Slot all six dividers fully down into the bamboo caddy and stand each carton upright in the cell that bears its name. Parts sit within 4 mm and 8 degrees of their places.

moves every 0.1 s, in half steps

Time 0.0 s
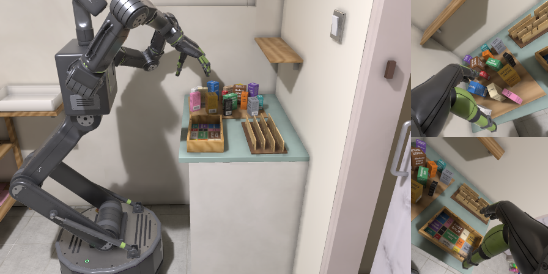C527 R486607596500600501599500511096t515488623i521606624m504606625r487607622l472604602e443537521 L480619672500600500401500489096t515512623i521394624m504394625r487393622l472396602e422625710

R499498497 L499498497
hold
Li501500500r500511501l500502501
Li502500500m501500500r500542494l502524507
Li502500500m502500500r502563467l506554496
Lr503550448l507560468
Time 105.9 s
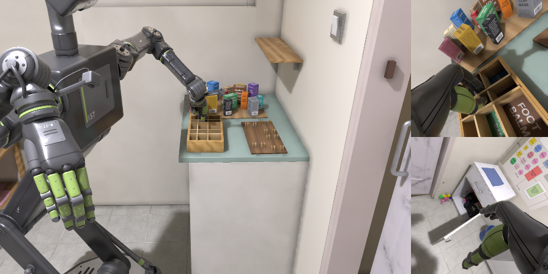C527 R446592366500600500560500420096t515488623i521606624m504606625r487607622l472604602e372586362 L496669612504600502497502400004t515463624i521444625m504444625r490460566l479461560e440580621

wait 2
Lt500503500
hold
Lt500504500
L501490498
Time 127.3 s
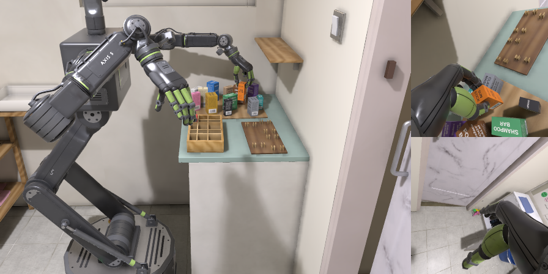C527 R480592458500600500580500441096t515488623i521606624m504606625r487607622l472604602e410586433 L543642661500600502410499544025t517474624i521433626m504434626r490460566l479461560e448594689

L455456415500538500500e496484505
L450474411499538502500e497490503
L444492409499538502500
L440502408500538500500
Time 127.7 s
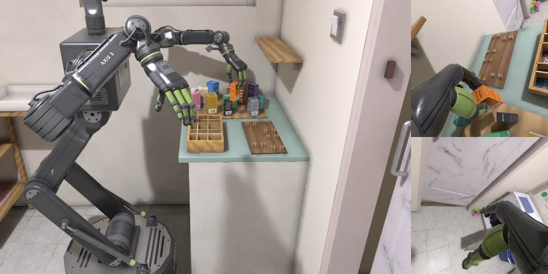C527 R480593458500600500580500440096t515488623i521606624m504606625r487607622l472604602e410586433 L531636640501600502429499570025t517474624i521433626m504434626r490460566l479461560e447592689

L438508408500538500500
L440508408499536502500
L440510408499536502500
L440510408499538502500
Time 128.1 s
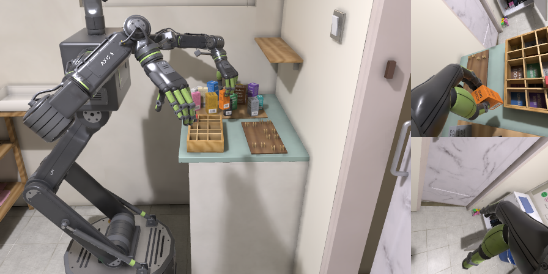C527 R480593458500600500580500440096t515488623i521606624m504606625r487607622l472604602e410586433 L518639620501600502451498587025t517474624i521433626m504434626r490460566l479461560e448594688

L442508409499538502500
L440508408500536500500e531506477
L440510408500536500500
L442508409498536499500
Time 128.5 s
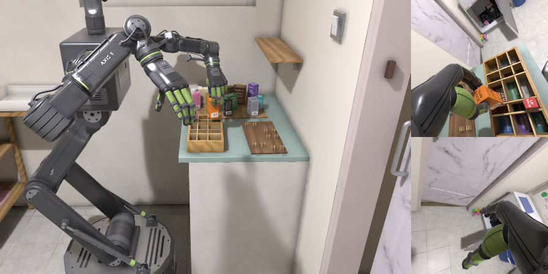C527 R480592458500600500580500441096t515488623i521606624m504606625r487607622l472604602e410585433 L507640602501600503473498596025t517474624i521433626m504434626r490460566l479461560e455596683

L444512409499538502500
L449514413499536502500
L464518431500526500500
L478518453498518499500
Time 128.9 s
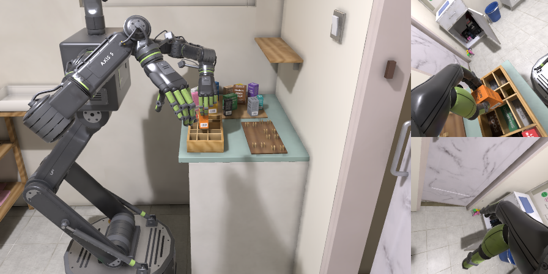C527 R480593458500600500580500440096t515488623i521606624m504606625r487607622l472604602e410586433 L496645583501600503499497600025t517474624i521433626m504434626r490460566l479461560e463601674

L489510475
hold
hold
L499498504500500500500
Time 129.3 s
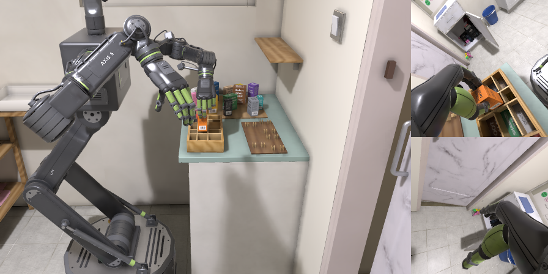C527 R480593458500600500580500441096t515488623i521606624m504606625r487607622l472604602e410585433 L495645581501600502502498600025t517474624i521433626m504434626r490460566l479461560e465602672

hold
L499500502498502499500
L501502503496506501500
L501502504496506501500
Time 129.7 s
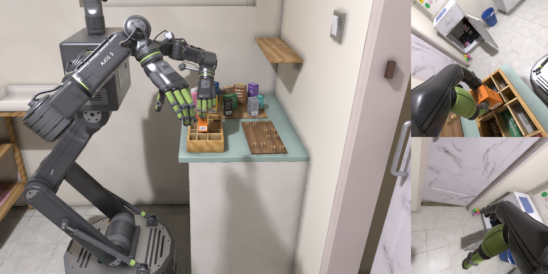C527 R480593458500600500580500440096t515488623i521606624m504606625r487607622l472604602e410586433 L496646581501600500504500600025t517474624i521433626m504434626r490460566l479461560e465602672

L499502504497506501500
L499500504497504501500
hold
hold
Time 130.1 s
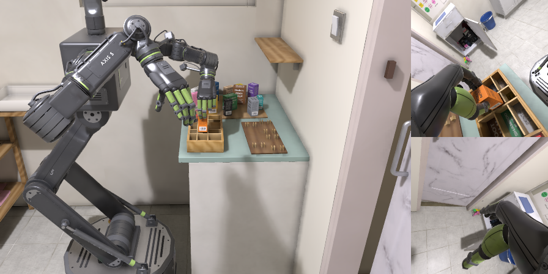C527 R480593458500600500580500441096t515488623i521606624m504606625r487607622l472604602e410586433 L496646581500600499507501600025t517474624i521433626m504434626r490460566l479461560e464603672

L497498501
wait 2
L497500501
L497506501e502494501
L497518503e499498502
L499530504e496512499
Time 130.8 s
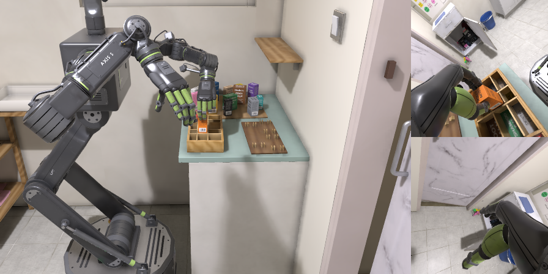C527 R480593458500600500580500440096t515488623i521606624m504606625r487607622l472604602e410586433 L496648581500600499507501600025t517474624i521433626m504434626r490460566l479461560e464603672

L499544504
L497544501
L497536501
L499520502
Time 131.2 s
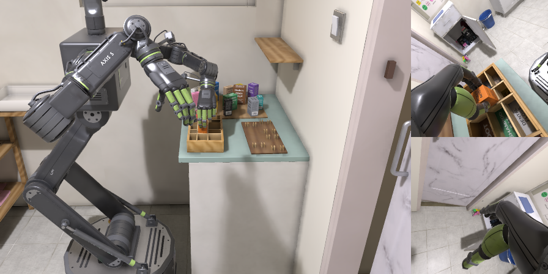C527 R480593458500600500580500441096t515488623i521606624m504606625r487607622l472604602e410586433 L496658581500600499507501600025t517474624i521433626m504434626r490460566l479461560e463607671

hold
L497500501501500498500
hold
hold
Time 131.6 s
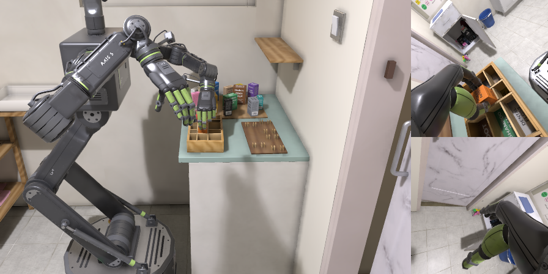C527 R480593458500600500580500441096t515488623i521606624m504606625r487607622l472604602e410586433 L496659581501600499507501600025t517474624i521433626m504434626r490460566l479461560e463608671

Lt499499500i500501500m499500500
Lt500499500i500500501m500501500
Lt500502500i500498500m500498500
Lt500503500i500496500m500496500
Lt500506500i500493499m500492500
Lt499505500i502495500m501494500
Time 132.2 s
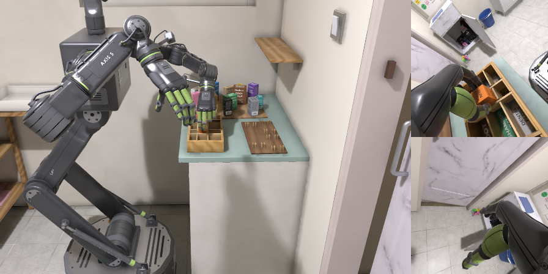C527 R480593458500600500580500440096t515488623i521606624m504606625r487607622l472604602e410586433 L496659581501600499507501600035t517479625i521428626m504429626r490460566l479461560e463608671

Lt499502500m502497500
Lt499499500i502500500
Lt499499500
hold
L499488504500496500500
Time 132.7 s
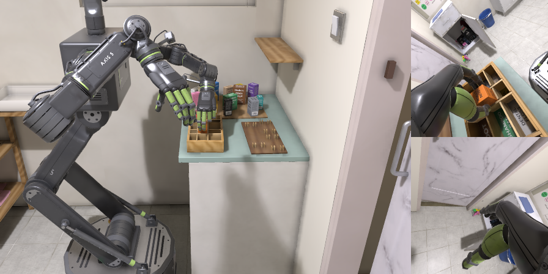C527 R480593458500600500580500440096t515488623i521606624m504606625r487607622l472604602e410586433 L496659581501600499507501600039t516480625i523426626m506426626r490460566l479461560e463608671

L499468504500490500500
L501452511501480498500
L506442525501470498500
L513444544501464498500
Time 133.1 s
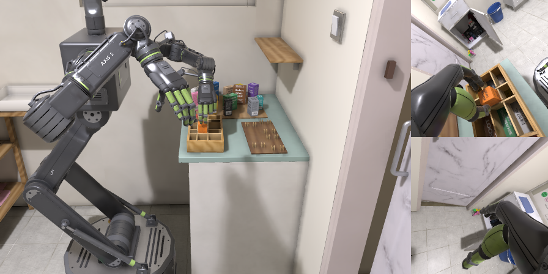C527 R480593458500600500580500440096t515488623i521606624m504606625r487607622l472604602e410586433 L497650583501600499492501600039t515480625i523426626m506426626r490460566l479461560e461604675

L518458561501462498500
L523472575499462497500
L528486587501464498500
L530494594501464498500e445478545
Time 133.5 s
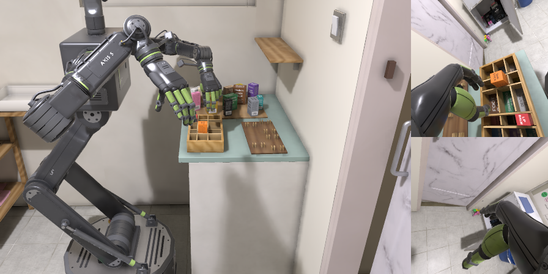C527 R480593458500600500580500441096t515488623i521606624m504606625r487607622l472604602e410586433 L502644598503600500465501594039t515480625i523426626m506426626r490460566l479461560e452599685

L533498602501462498500e444476540
L533498602501462498500
L533500602503462499500
L533500602503464497500
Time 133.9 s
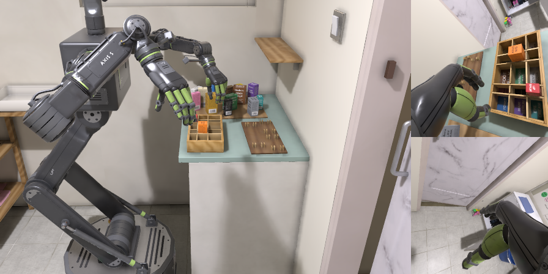C527 R480592458500600500580500441096t515488623i521606624m504606625r487607622l472604602e410586433 L510644620504600502440501580039t515481625i523426626m506426626r490460566l479461560e440595693

L533500602503464497500
L534500600501462498500
L534500600501462498500
L533498602503462499500
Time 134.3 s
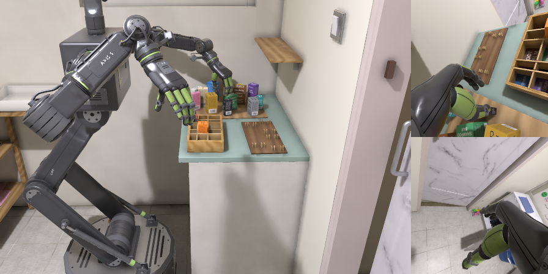C527 R480592458500600500580500441096t515488623i521606624m504606625r487607622l472604602e410586433 L518644642505600504420501561039t515481625i523426626m506426626r490460566l479461560e433593696

L533498602503462499500
L533500602503462499500
L534500600503464499500
L534498600503464499500
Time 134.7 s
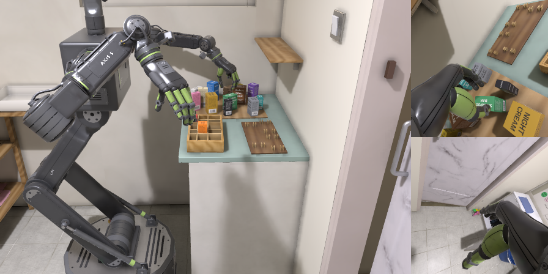C527 R480592458500600500580500441096t515488623i521606624m504606625r487607622l472604602e410586433 L525644664504600506407501536039t515481625i523426626m506426626r490460566l479461560e430592697

L534500600504462499500e507496498
L534500600504462499500e514494496
L536498601503462499500
L535500598503462499500
